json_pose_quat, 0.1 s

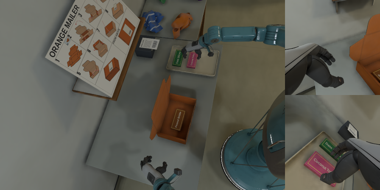R 548 -390 827, 0 1 -100, 100 0 0, 61, tips 15 10 124, 21 86 125, 4 86 126. L 579 257 965, -3 -55 -84, -100 5 0, 50, tips 15 -14 125, 21 -79 125, 4 -79 125. Base. Camera 437 335 1906, 28 -35 -89, -94 -28 -18
{"right": {"position": [0.548, -0.390, 0.827], "rotation": [0.002, -0.708, -0.706, -0.002], "gripper": 0.061, "thumb": [0.015, 0.010, 0.124], "index": [0.021, 0.086, 0.125], "middle": [0.004, 0.086, 0.126]}, "left": {"position": [0.579, 0.257, 0.965], "rotation": [0.206, 0.660, -0.695, 0.197], "gripper": 0.050, "thumb": [0.015, -0.014, 0.125], "index": [0.021, -0.079, 0.125], "middle": [0.004, -0.079, 0.125]}, "base": [0.000, 0.000, 0.000]}

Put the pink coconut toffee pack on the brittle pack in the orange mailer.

{"right": {"position": [0.547, -0.389, 0.804], "rotation": [-0.001, -0.711, -0.704, 0.001], "gripper": 0.063, "thumb": [0.015, 0.008, 0.124], "index": [0.021, 0.086, 0.126], "middle": [0.004, 0.085, 0.126]}, "left": {"middle": [0.004, -0.079, 0.126]}}
